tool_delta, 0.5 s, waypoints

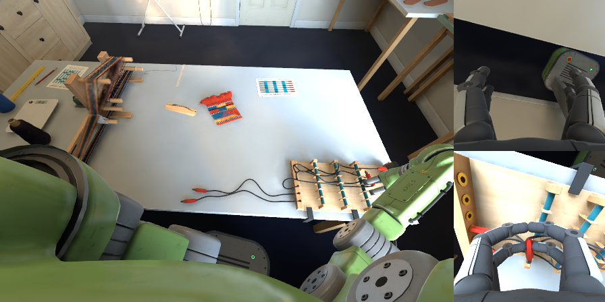R 553 667 234, 0 100 8, -98 2 -20, 0, tips 18 -8 130, 18 5 131, -18 11 130, -18 -13 131. L -470 646 109, 0 100 0, 99 0 15, 126, tips 18 74 147, 18 -74 147, -18 -74 147, -18 74 147. Base. Camera 1467, 0 86 51, 100 0 0

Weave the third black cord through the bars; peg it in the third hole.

R503484501499494598500t500501499i500497498m500497498r500503498 L500500500
